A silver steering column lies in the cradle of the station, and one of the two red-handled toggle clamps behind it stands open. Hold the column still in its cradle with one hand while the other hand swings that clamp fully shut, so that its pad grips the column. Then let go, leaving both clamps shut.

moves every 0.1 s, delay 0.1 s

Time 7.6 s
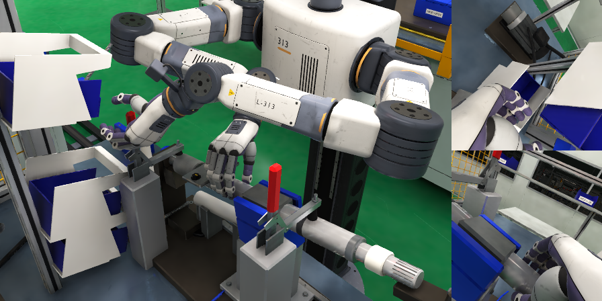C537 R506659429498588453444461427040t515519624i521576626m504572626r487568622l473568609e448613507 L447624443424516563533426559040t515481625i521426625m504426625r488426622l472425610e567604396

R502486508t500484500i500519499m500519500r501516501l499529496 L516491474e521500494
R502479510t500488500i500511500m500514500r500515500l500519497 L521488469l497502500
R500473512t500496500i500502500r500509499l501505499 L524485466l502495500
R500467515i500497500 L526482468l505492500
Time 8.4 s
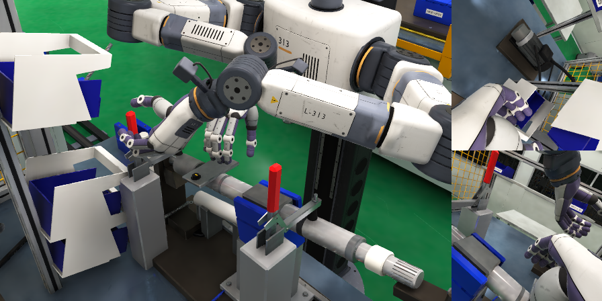C537 R507643437498588453444460427073t515503624i521591625m503591626r488591621l472593608e446602513 L461614424423516562531425559040t515481625i521426625m504426625r488426622l471425610e586605392

R498468511 L514481486e514496500
R499476507 L509486491e508498500
R499485504 L505491494e505499500
R499493501 Le503500500
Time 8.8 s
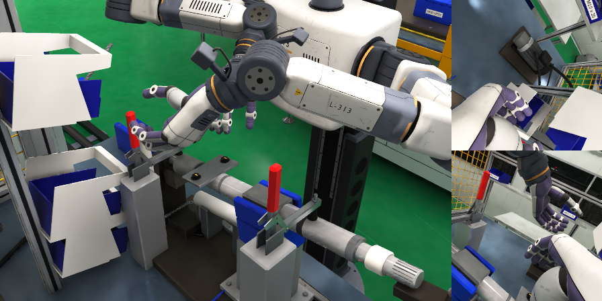C537 R507629443498588453444460427073t515503624i521591625m503591626r488591621l472593608e446595518 L468605417423516562531425559040t515481625i521426625m504426625r488426622l472423610e591603392

R499497500 L501499499
L500500500
hold
hold
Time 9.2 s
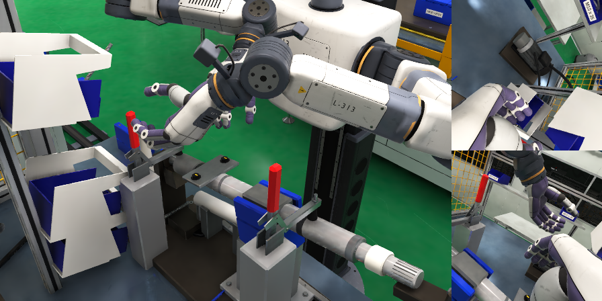C537 R506627443498588453444460427073t515503624i521591625m503591626r488591621l472593608e446594519 L469604417423516562531425559040t515481625i521426625m504426625r488426622l472423610e592603392

hold
hold
hold
hold
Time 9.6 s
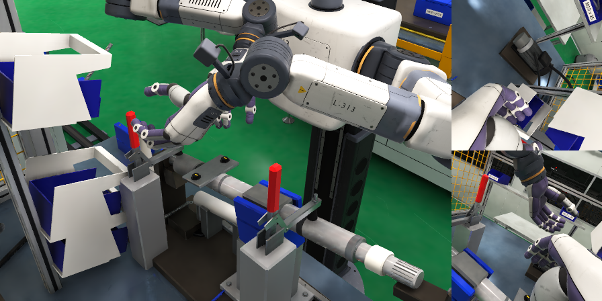C537 R506627443498588453444460427073t515503624i521591625m503591626r488591621l472593608e446594519 L469604417423516562531425559040t515481625i521426625m504426625r488426622l472423610e592603392

hold
hold
hold
hold
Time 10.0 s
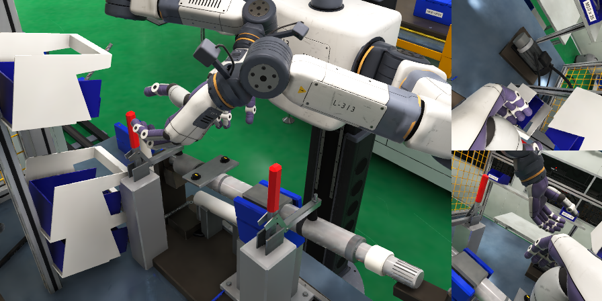C537 R506627443498588453444460427073t515503624i521591625m503591626r488591621l472593608e446594519 L469604417423516562531425559040t515481625i521426625m504426625r488426622l472423610e592603392

done
